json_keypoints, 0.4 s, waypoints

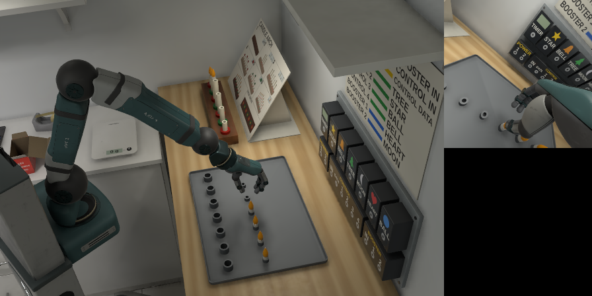R 464 -308 93, 0 0 -100, 77 -63 0, 26, tips 15 26 124, 24 67 125, 6 67 125. Base. Camera -260 -1078 1131, 49 59 -64, 73 -68 -7
{"arm": {"points": [463.7, -308.5, 213.5, 446.0, -293.7, 93.5, 481.7, -322.8, 93.5], "thumb": [15.4, 26.3, 124.0], "index": [23.9, 67.4, 125.5], "middle": [6.4, 67.3, 125.2]}, "base": [0.0, 0.0, 0.000]}

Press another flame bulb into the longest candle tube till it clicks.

{"arm": {"points": [453.8, -323.2, 200.7, 436.2, -309.1, 80.7, 471.0, -338.1, 80.7], "thumb": [15.5, 26.3, 124.0], "index": [23.9, 67.4, 126.0]}, "base": [-0.1, -0.1, 0.000]}
